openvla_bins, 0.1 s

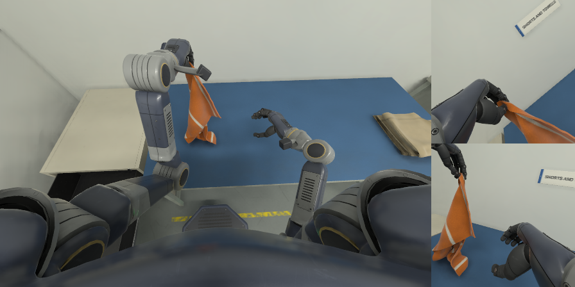R 162 -72 583, -56 7 83, -4 -100 6, 55, tips 15 12 125, 21 82 125, 4 82 126, -13 84 121, -28 85 109. L -90 -254 485, 6 -3 100, -11 99 4, 0, tips 14 -49 121, 23 -60 127, 4 -57 126, -13 -49 121, -27 -52 109. Base. Head -3 60. Camera 904, 0 -49 -87

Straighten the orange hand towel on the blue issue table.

124 123 130 125 126 142 152 128 128 128 128 128 128 128 128 128 128 128 128 128 128 128 129 125 129 128 128 128 0 128 128 128 128 128 128 128 128 128 128 128 128 128 128 128 128 128 128 128 128
